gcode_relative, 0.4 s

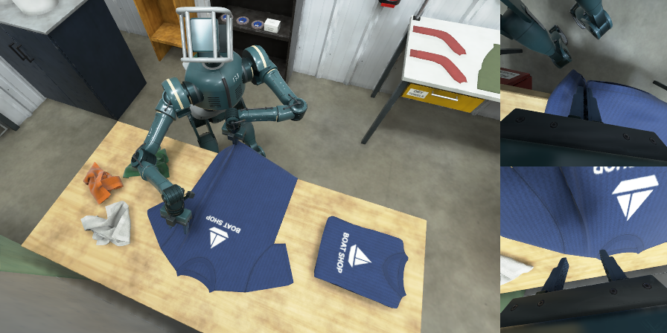R 558 -453 929, 23 -27 -94, 76 65 0, 59. L 256 -37 854, -1 -1 -100, 77 64 -1, 4. Base. Camera 934 -297 1936, -42 21 -88, 49 87 -3

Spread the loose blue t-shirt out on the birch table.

T2 G91 G1 X0.0 Y0.0 Z0.0 A0.0 B0.0 C0.0 S0.0
